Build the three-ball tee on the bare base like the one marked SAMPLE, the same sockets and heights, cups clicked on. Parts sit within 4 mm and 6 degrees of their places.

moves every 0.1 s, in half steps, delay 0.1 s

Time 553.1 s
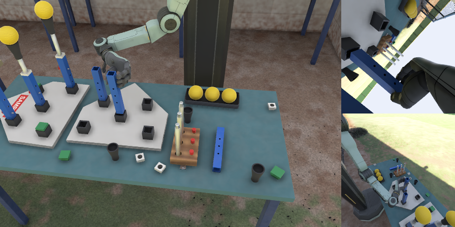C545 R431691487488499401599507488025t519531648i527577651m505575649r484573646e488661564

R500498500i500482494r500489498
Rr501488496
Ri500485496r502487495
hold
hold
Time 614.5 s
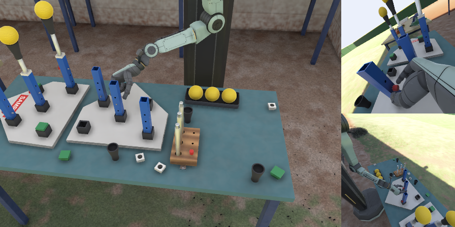C545 R431717494494549413403517516015t520531648i520581650m508551583r486549575e541670577

Rm500500503
Rm500500503r500500502
Rm500500503
R500500503m500500503
R503500511m500501502
R505498520
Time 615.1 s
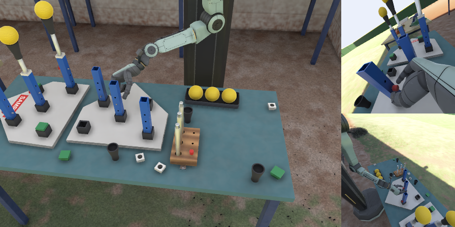C545 R431717495494549413403517516015t520532648i520581650m508551588r486549579e541670577

R507498524
R512498521
R521498513
R524496505
R524496496
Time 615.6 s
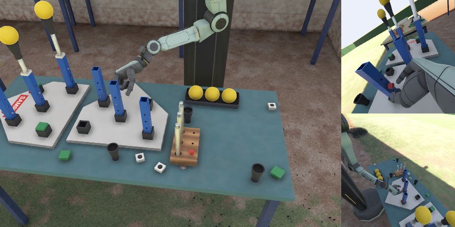C545 R435717500494549413403517516015t520532648i520581650m508552589r486549579e546669578

R518496493
R509498489
R502500487
R499500487
R499500490
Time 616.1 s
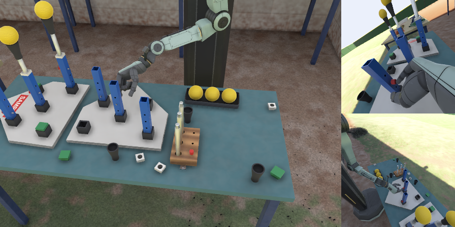C545 R438716497494549413403517516015t520532648i520581650m508552589r486549579e548669580

R499500496
hold
Ri500499500
hold
R500500506t500497500i500502500
R503500525i500503500
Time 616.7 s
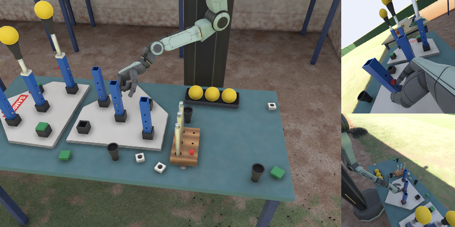C545 R437716497494549413403517516015t520532648i520580650m508552589r486549579e547669580

R509494538503496500500
R517474526511488500500
R524452502521480499500
R534434472531474500500
R543424452537470503500
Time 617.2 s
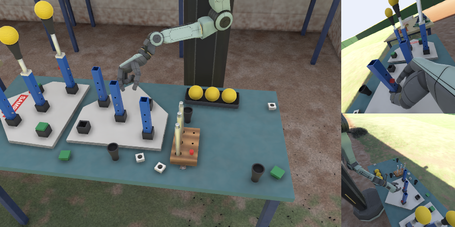C545 R442709501503559419402516508019t520529648i520583650m508552589r486549579e551668580

R552422441537472506500
R557426436532474510500
R553432429528474514500
R545438420525474517500
R541444410525474520500
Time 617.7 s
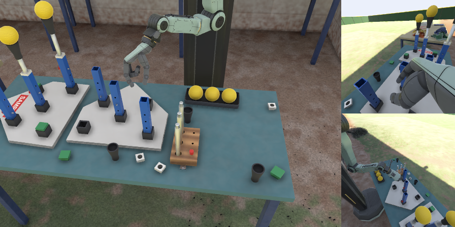C545 R457690486513582444401506487019t520529648i520583650m508552589r486549579e542670581

R542450403524474522500
R546456399524472522500
R556474397525470520500
R566492399527470519500
R576504401527472519500
